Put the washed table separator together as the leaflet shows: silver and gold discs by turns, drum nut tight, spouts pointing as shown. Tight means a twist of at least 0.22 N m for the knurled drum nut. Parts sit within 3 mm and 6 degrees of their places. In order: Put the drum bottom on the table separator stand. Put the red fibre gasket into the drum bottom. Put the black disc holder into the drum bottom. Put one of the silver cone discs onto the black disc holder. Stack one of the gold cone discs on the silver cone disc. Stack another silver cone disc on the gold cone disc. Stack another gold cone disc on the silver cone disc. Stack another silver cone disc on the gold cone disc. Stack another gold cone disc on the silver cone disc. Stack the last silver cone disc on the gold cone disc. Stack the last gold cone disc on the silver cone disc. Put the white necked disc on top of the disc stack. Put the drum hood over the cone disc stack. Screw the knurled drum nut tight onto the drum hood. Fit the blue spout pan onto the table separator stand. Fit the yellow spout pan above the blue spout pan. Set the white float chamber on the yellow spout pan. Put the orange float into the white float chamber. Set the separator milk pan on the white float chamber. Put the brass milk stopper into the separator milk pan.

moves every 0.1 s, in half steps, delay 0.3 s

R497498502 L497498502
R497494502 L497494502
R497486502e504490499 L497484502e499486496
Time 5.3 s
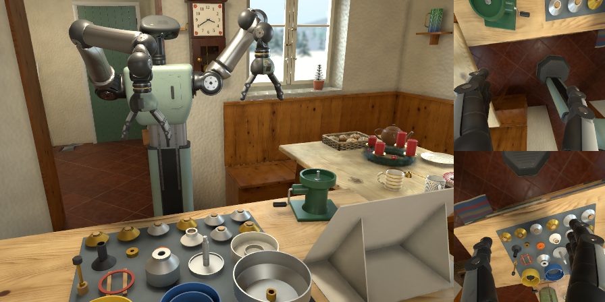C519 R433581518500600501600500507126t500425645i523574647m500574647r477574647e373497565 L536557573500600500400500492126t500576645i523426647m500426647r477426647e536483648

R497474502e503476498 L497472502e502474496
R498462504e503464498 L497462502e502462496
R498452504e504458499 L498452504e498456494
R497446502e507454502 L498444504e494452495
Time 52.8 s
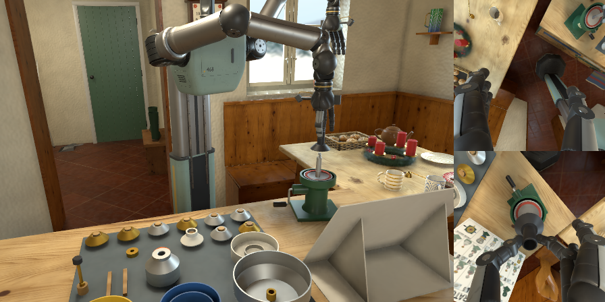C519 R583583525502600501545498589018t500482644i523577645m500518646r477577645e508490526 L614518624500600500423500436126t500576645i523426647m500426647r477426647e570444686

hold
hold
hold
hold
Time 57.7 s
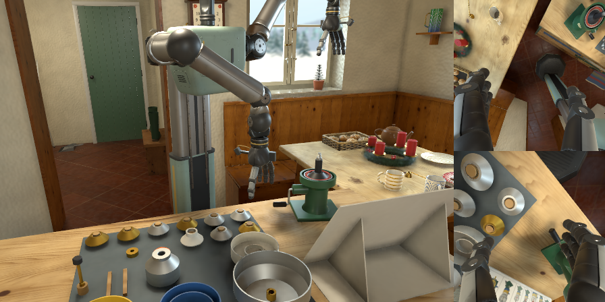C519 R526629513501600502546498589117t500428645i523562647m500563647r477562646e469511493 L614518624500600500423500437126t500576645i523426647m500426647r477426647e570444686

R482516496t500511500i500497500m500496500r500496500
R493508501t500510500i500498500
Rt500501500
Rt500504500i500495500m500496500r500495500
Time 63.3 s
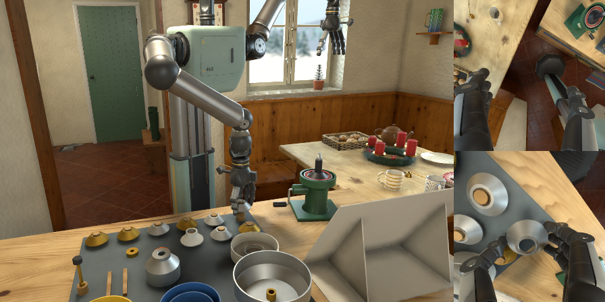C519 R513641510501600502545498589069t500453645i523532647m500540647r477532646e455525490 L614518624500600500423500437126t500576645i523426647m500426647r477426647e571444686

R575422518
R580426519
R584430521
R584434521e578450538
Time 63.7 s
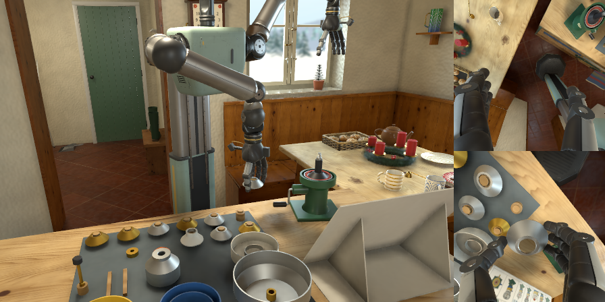C519 R523623513501600502545498589069t500453645i523532647m500540647r477532646e463513491 L614517624500600500423500437126t500576645i523426647m500426647r477426647e570444685

R587436521e582444548
R589442520502500499500e578458551
R593448522
R596456522
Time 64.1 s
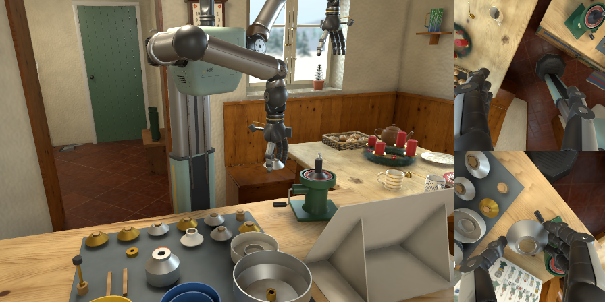C519 R544606517501600502545498589069t500453645i523532647m500540647r477532646e478504497 L614517624500600500423500437126t500576645i523426647m500426647r477426647e570444686

R598472522e588484581
R598494522500500500500e596502598
R580518519e578530584
R548544513
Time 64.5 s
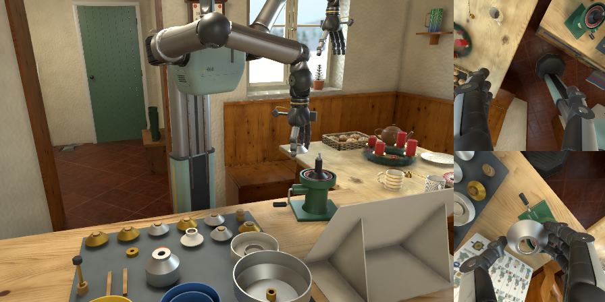C519 R565595521501600503545497589069t500453645i523532647m500540647r477532646e494498509 L614518624500600500423500436126t500576645i523426647m500426647r477426647e570444686

R518552504
R500552497
R495538496
R494522499
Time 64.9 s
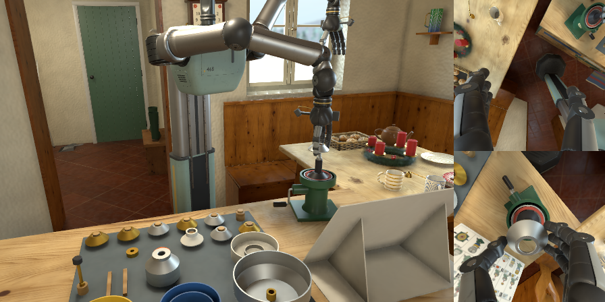C519 R583598526500600503545497589069t500453645i523532647m500540647r477532646e510502526 L615518624500600500423500436126t500576645i523426647m500426647r477426647e570444686

R497508502
hold
hold
hold
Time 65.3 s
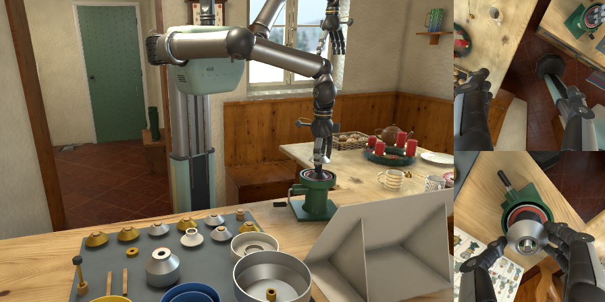C519 R583607525501600503545497589069t500453645i523532647m500540647r477532646e512508527 L614517624500600500423500437126t500576645i523426647m500426647r477426647e570444686

hold
hold
hold
R493496501
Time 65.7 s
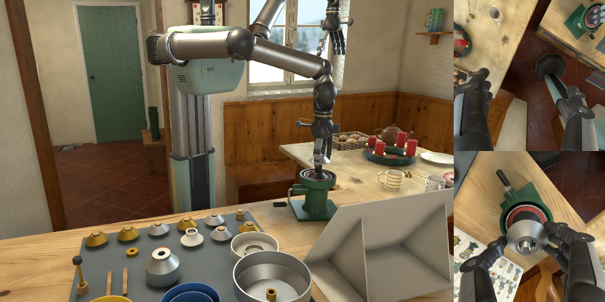C519 R583607525501600503545497589069t500453645i523532647m500540647r477532646e512508527 L614518624500600500423500436126t500576645i523426647m500426647r477426647e570444686

hold
hold
hold
hold
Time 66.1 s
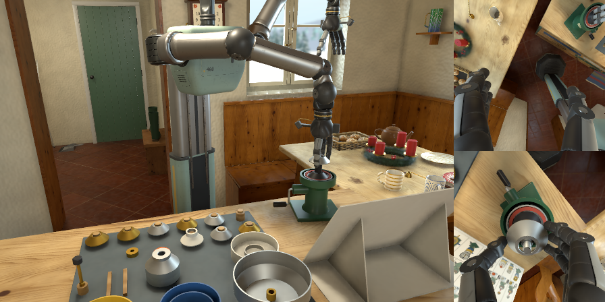C519 R583607525501600503545497589069t500453645i523532647m500540647r477532646e512508527 L614518624500600500423500437126t500576645i523426647m500426647r477426647e570444686

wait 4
R496510501
R496520501500500497500
R496522501
R496520498
R497520500
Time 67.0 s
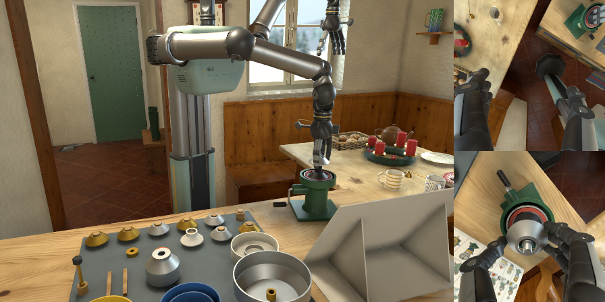C519 R583609525501600503545497589069t500453645i523532647m500540647r477532646e512508527 L614518624500600500423500437126t500576645i523426647m500426647r477426647e570444686

R496522501
R496522501
R496520501
R496516501
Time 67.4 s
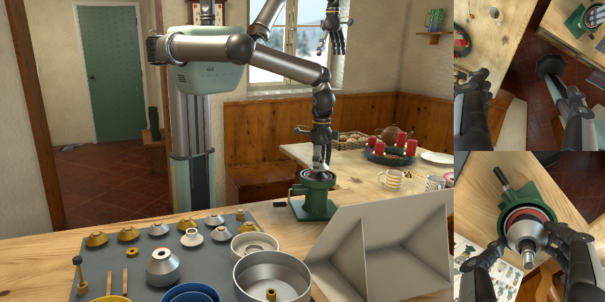C519 R583614525502600503545497589069t500453645i523532647m500540647r477532646e512512527 L614518624500600500423500437126t500576645i523426647m500426647r477426647e570444686

R494508499
hold
R496498501
hold
